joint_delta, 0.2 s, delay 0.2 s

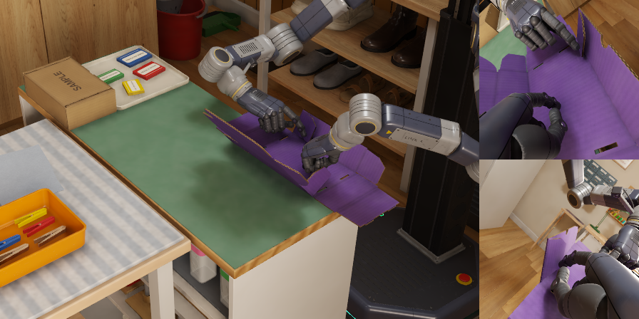R joints 27 50 -49 64 95 -100 -84, 468 -70 842, -13 34 -93, -34 87 36, 0, tips 33 78 94, 28 111 120, 6 40 64, -10 37 58, -22 37 55. L joints 42 59 -66 87 77 -85 -40, 495 133 857, -3 10 -99, -26 96 10, 0, tips 33 -78 95, 29 -110 121, 6 -40 64, -10 -37 59, -22 -37 54. Torso joints 508. Base. Camera 1479 1179 1954, -47 -65 -59, -82 57 1

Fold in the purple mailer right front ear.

R544516509544452528582500t500500500i501498501m500500500r500500500l500500500 L490506479493473492513500t500500500i496519505m500500500r500500500l500501500 T499 B500500500
